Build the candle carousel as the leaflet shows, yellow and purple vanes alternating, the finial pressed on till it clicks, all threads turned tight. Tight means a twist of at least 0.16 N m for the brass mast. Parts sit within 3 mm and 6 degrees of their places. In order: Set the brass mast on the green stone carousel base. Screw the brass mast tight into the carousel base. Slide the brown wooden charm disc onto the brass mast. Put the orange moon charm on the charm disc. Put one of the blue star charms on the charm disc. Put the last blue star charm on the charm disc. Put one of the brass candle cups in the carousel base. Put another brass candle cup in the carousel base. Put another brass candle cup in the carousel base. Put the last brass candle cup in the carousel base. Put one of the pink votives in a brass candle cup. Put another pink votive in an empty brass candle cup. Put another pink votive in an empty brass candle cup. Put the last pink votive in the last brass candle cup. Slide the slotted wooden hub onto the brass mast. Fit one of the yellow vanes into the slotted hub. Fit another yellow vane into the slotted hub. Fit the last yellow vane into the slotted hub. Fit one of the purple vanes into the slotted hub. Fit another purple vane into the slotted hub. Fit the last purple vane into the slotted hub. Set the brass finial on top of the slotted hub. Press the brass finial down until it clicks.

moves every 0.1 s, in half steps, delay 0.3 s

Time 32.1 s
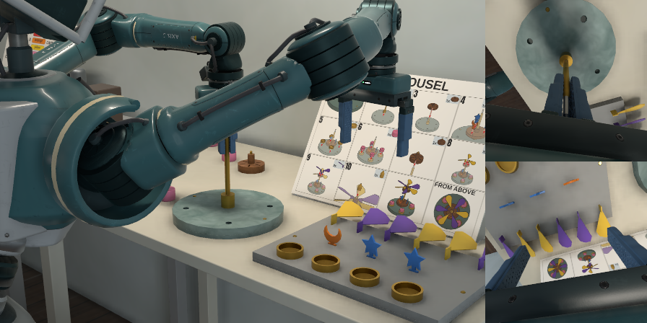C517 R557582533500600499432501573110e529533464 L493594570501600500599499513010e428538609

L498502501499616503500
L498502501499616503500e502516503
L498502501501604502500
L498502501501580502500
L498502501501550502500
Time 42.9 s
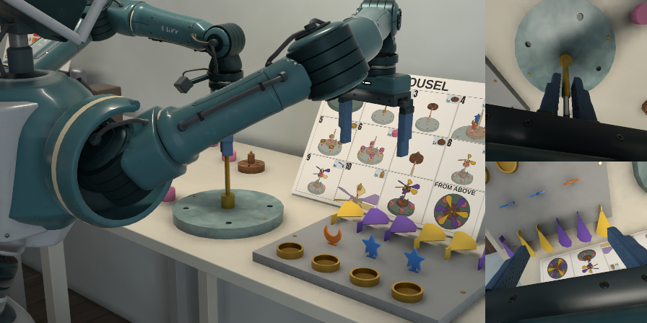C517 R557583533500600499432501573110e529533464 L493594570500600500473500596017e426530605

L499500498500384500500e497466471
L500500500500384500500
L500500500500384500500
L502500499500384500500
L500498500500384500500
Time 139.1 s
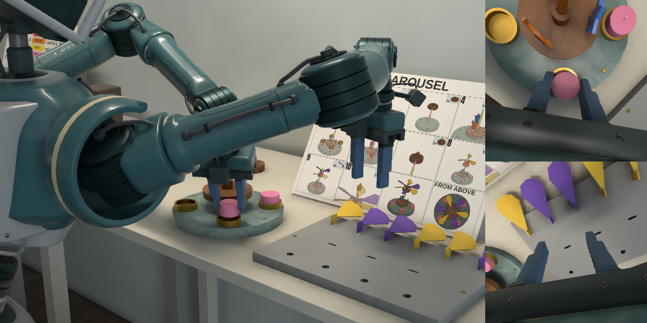C517 R556598533500600499554499416054e533541462 L494615551508594533598500479036e445535586

L501510502
L500510500
hold
L500500500
hold
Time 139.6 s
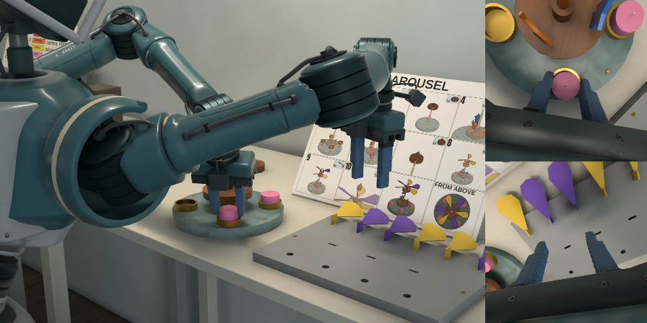C517 R556598533500600499554499416054e533541462 L494618551508594533598500479036e445537586

hold
hold
hold
hold
L500500500500500500510
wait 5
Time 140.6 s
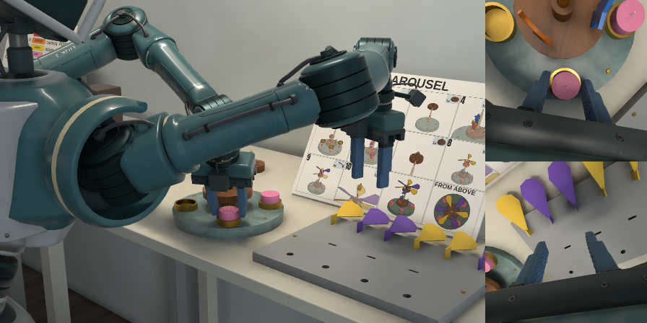C517 R556598533500600499554499416054e533541462 L494618551508594533598500479046e445537586

L500476500
L500448500
L500414500
L499390506
L500384524
L498398547
L499426583
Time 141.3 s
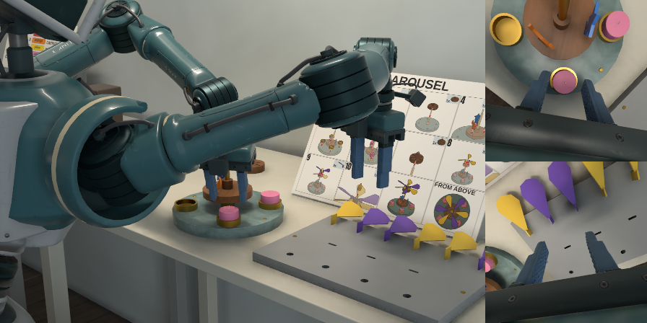C517 R556598533500600499554499416054e533541462 L494608551508594533598499478046e443532587

L497456613
L496486629
L496504633499500503508e451514563
L496518633
L497528630500502500500
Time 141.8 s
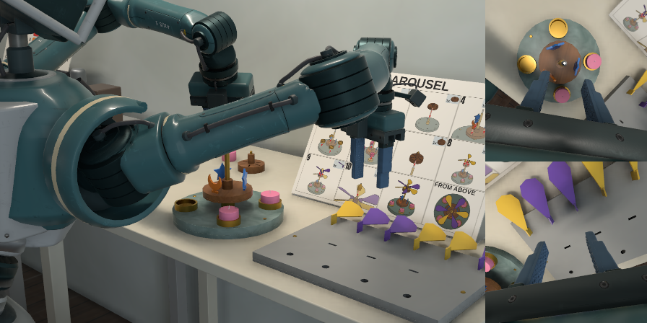C517 R556598533500600499554499416054e533541462 L493584568508594533598499478046e430525596

L497534630502504499500
L497538630502506499500
L496542626500508500500
L496546626500508500500
L498548625501510502500
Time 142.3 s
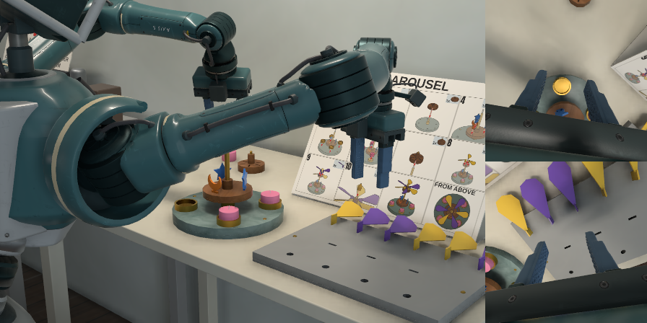C517 R556598533500600499554499416054e533541462 L493589604508594532597499477054e418532613

L498550625503512501500e486538522
L497552623502512499500e491538518
L497552620499512498500
L499552616500514500500
L501552608502514499500
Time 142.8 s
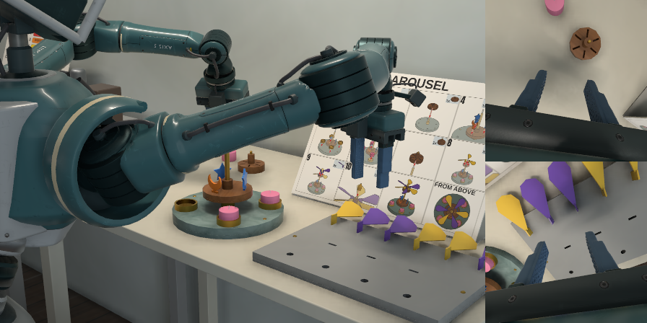C517 R556598533500600499554499416054e533541462 L492602638511594532595500468054e411543621

L501542584502514499500
L502528557500512500500
L503512529
hold
hold
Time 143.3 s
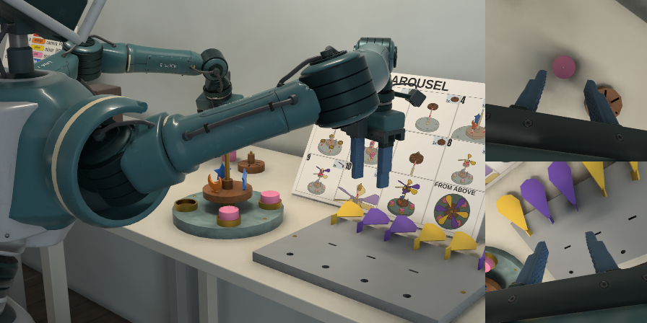C517 R556598533500600499554499416054e533542462 L491615668515594531590500457054e413556624

hold
hold
hold
L504510499
L507518500
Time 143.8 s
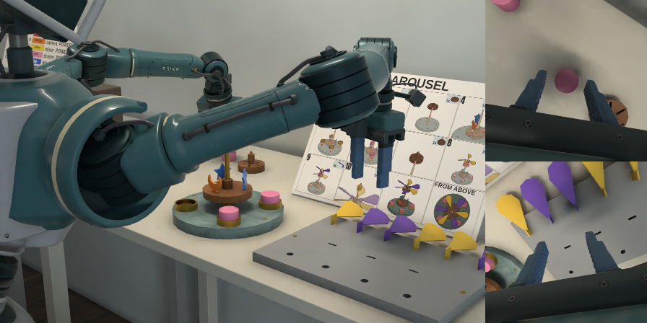C517 R556598533500600499554499416054e533542462 L491617671516594530589500454054e415558624

L507514500
L503506501
L500514500
L498526501
L498524501
L500512500
